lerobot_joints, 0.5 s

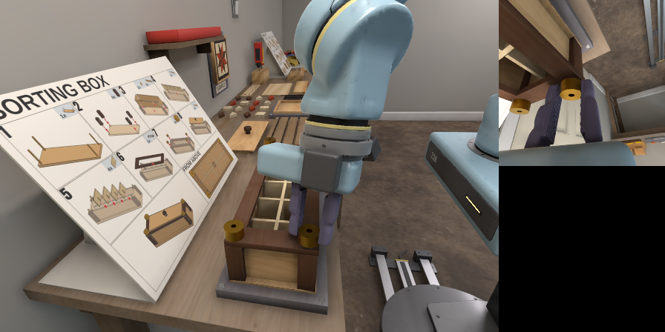R joints -24 35 19 116 -16 21 -28, 432 329 90, 9 24 -97, -95 33 0, 23. Torso joints 528. Base. Camera 443 574 297, 23 -86 -46, -97 -22 -7
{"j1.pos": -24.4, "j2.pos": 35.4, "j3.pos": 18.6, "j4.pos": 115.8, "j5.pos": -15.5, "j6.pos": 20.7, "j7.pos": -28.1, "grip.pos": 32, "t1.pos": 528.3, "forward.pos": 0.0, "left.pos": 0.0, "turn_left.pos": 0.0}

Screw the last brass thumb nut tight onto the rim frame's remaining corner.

{"j1.pos": -54.3, "j2.pos": 35.9, "j3.pos": -12.9, "j4.pos": 114.2, "j5.pos": -0.1, "j6.pos": 21.5, "j7.pos": 17.7, "grip.pos": 0, "t1.pos": 528.0, "forward.pos": 0.0, "left.pos": -0.1, "turn_left.pos": 0.0}
